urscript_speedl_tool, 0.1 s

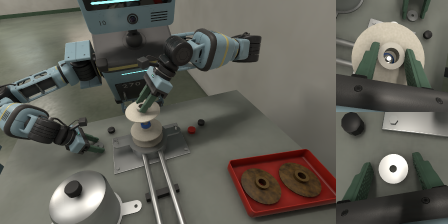R -320 553 445, 46 82 34, 60 0 -80, 62. L -105 350 445, -60 77 -24, -36 0 93, 39. Base. Camera 571, -3 65 76, 100 5 0

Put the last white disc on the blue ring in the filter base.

speedl(in_tool([0.000, 0.000, 0.000, 0.00, 0.00, 0.00]), a=5) # right
rq_move(112) # right
speedl(in_tool([-0.077, -0.001, 0.083, 0.00, 0.00, 0.00]), a=5) # left
rq_move(254) # left
set_base([0.000, 0.000, 0.00])
